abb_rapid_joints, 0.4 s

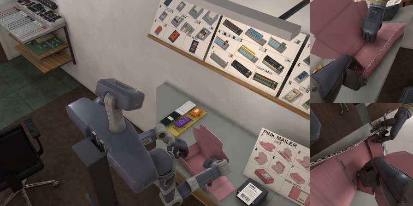R joints -7 16 19 80 34 -86 -119, 498 -153 22, 45 -1 -90, -13 99 -7, 0, tips 26 53 118, 18 59 125, 5 50 121, -12 55 122, -25 56 109. L joints -16 1 -6 103 9 -70 -4, 411 24 53, -7 -8 -99, -89 46 3, 17, tips 15 -26 124, 15 -73 126, 6 -44 70, -10 -41 62, -22 -40 56. Torso joints 696. Base. Camera -369 -809 1545, 44 59 -68, 78 -63 -5
T_ROB_R: MoveAbsJ [-6.9,16.4,19.5,80.1,34.2,-86.1,-119.1], vmax, fine, tool0;
T_ROB_R: g_MoveTo 0.0;
T_ROB_R: Set_thumb [26.5,52.6,118.1];
T_ROB_R: Set_index [17.7,58.8,124.7];
T_ROB_R: Set_middle [4.5,49.6,121.1];
T_ROB_R: Set_ring [-12.1,54.7,121.7];
T_ROB_R: Set_little [-25.0,56.1,108.7];
T_ROB_L: MoveAbsJ [-16.3,1.5,-6.1,103.0,8.6,-69.6,-3.6], vmax, fine, tool0;
T_ROB_L: g_MoveTo 17.1;
T_ROB_L: Set_thumb [15.0,-26.4,123.8];
T_ROB_L: Set_index [15.5,-73.5,125.6];
T_ROB_L: Set_middle [6.4,-43.5,69.8];
T_ROB_L: Set_ring [-9.8,-40.8,61.7];
T_ROB_L: Set_little [-21.5,-39.8,55.8];
Set_torso [695.7];
Set_base [0.0,0.0,0.0];

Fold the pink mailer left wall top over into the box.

T_ROB_R: MoveAbsJ [-6.9,16.4,19.4,77.9,33.9,-84.9,-119.9], vmax, fine, tool0;
T_ROB_R: Set_thumb [21.7,76.8,100.9];
T_ROB_R: Set_index [19.4,34.9,113.6];
T_ROB_R: Set_middle [4.7,48.5,120.3];
T_ROB_R: Set_ring [-12.1,54.6,121.7];
T_ROB_R: Set_little [-26.5,56.4,108.9];
T_ROB_L: MoveAbsJ [-16.0,3.6,-5.9,101.5,9.6,-72.1,-5.9], vmax, fine, tool0;
T_ROB_L: g_MoveTo 15.9;
T_ROB_L: Set_thumb [15.0,-25.5,124.6];
T_ROB_L: Set_index [15.0,-66.2,125.9];
T_ROB_L: Set_middle [6.4,-43.6,74.2];
T_ROB_L: Set_ring [-9.9,-39.7,66.4];
T_ROB_L: Set_little [-20.6,-38.8,59.8];
Set_torso [694.7];
Set_base [0.0,0.1,0.0];
